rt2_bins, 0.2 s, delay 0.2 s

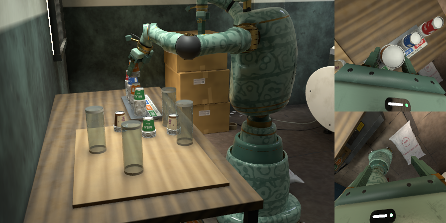R 350 -264 326, 0 0 -100, 0 -100 0, 110. L 578 258 199, 48 -15 -87, -31 -95 0, 56. Base. Camera 23 1720 519, 25 -92 -31, -97 -26 -2

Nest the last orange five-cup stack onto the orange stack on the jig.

0 128 128 128 128 128 128 0 128 128 127 128 128 128 132 128 128 128
